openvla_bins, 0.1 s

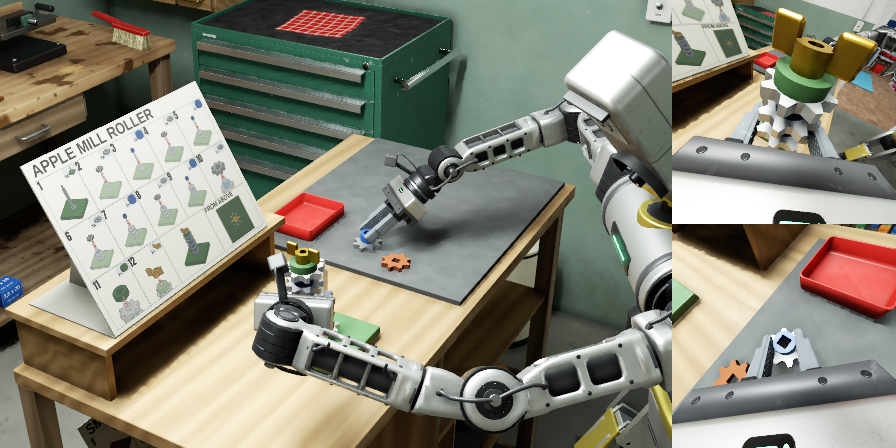R 67 16 1949, -74 65 16, -24 -47 85, 29. L -46 112 1474, 14 -19 97, 99 6 -13, 57. Base. Camera 1008, -1 -87 -49

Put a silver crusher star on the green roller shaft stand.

128 129 128 128 128 128 33 128 128 128 128 128 128 98 128 128 128
